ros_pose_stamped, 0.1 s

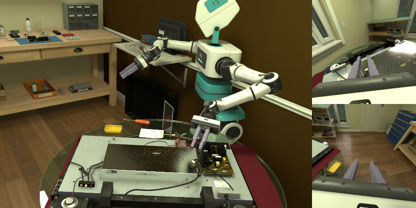R 637 -37 268, 81 12 -58, 14 -99 -1, 44. L 346 703 199, 49 80 -34, 85 -52 0, 24. Base. Camera 719 1734 888, -16 -90 -42, -99 14 6
right_pose: {position: {x: 0.6375, y: -0.0375, z: 0.2677}, orientation: {x: -0.886, y: -0.063, z: -0.459, w: 0.035}}
right_gripper: {position: 0.0435}
left_pose: {position: {x: 0.3461, y: 0.7032, z: 0.1986}, orientation: {x: -0.714, y: -0.401, z: -0.501, w: 0.280}}
left_gripper: {position: 0.0237}
base: {forward: 0.0000, left: 0.0000, turn_left: 0.000}

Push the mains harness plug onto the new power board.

left_pose: {position: {x: 0.3461, y: 0.7032, z: 0.1962}, orientation: {x: -0.714, y: -0.404, z: -0.502, w: 0.276}}
